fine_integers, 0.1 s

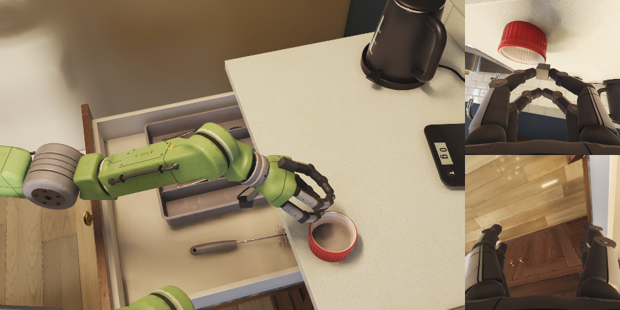R 625 -97 902, 0 0 -100, 0 100 0, 126, tips 18 -74 147, 18 74 147, -18 74 147, -18 -74 147. L 868 196 1004, 80 5 -60, -13 99 -10, 17, tips 18 16 147, 18 -17 146, -18 -7 143, -18 7 143. Camera 740 -302 1786, -5 60 -80, 100 5 -2
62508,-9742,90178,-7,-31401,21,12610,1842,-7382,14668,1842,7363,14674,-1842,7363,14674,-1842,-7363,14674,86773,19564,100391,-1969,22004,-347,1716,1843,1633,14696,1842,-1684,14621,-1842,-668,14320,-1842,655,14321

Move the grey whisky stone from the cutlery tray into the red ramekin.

62506,-9730,90182,-6,-31405,7,12610,1842,-7381,14669,1842,7362,14674,-1842,7362,14675,-1842,-7362,14675,90040,16860,101045,-92,21737,-370,247,1843,638,14338,1842,-348,14189,-1842,-378,14209,-1842,366,14211
